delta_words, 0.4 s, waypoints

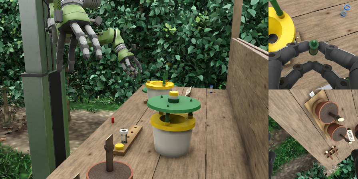R -151 100 693, 13 93 -35, 65 -34 -68, 126, tips 18 -74 147, 18 74 147, -18 74 147, -18 -74 147. L 10 266 1381, 51 78 -37, -58 -1 -82, 8, tips 18 12 146, 18 -12 146, -18 -6 146, -18 4 146. Base. Camera 453, 0 25 97, 100 0 0

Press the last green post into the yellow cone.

R right 0i500500500m500500500 L right 10 up 13 away 99 tipaway 1 ccw 16 close 8t500483492i500526486m500524485r500474484 B500500500
